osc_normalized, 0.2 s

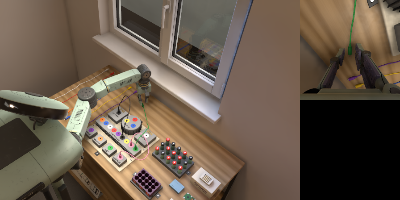R 862 151 841, 2 -1 -100, -88 48 -2, 28. Base. Camera -72 -738 2170, 52 47 -71, 70 -72 4

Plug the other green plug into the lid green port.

[0.004, 0.003, -0.095, 0.002, 0.004, -0.006, 0.54, 0.000, 0.000, 0.000]
